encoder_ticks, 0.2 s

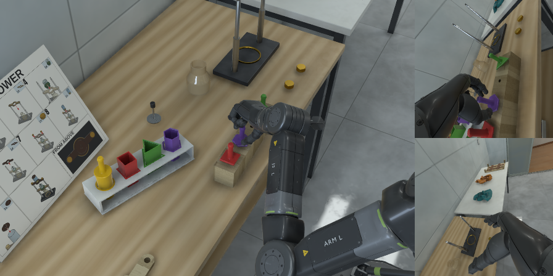R joints 11 134 29 136 -87 80 -9, 381 -304 1201, 76 16 -62, 3 -98 -22, 96, tips 15 -12 123, 21 106 124, 4 106 125, -13 107 122, -28 104 102. L joints 40 20 -53 114 14 -74 12, 484 2 852, 38 9 -92, -67 71 -21, 33, tips 14 -23 124, 23 -71 125, 6 -70 125, -10 -40 66, -21 -39 59. Torso joints 263. Base. Camera 100 854 1800, 34 -60 -72, -87 -50 1
2172,3577,2374,3599,1058,2958,1946,96,15,-12,123,21,106,124,4,106,125,-13,107,122,-28,104,102,2507,2275,1446,3347,2207,1210,2185,33,14,-23,124,23,-71,125,6,-70,125,-10,-40,66,-21,-39,59,263,0,0,2048

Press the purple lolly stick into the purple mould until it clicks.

2172,3577,2374,3599,1058,2958,1946,96,15,-12,123,21,106,124,4,106,125,-13,107,122,-28,104,102,2504,2276,1445,3346,2204,1215,2186,33,15,-23,124,23,-71,125,6,-70,125,-10,-40,66,-21,-39,60,263,0,0,2048
